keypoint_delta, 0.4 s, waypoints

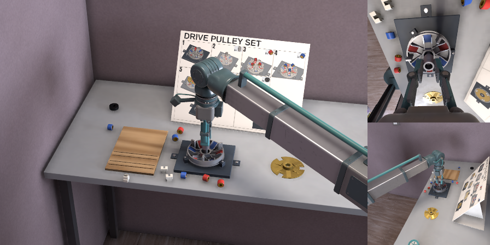R 62 1099 1466, 0 100 0, 20 0 98, 23. Base. Camera 1185, 0 58 82, 100 0 0

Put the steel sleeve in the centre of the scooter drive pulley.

R500529500504501522496501478 B500500500
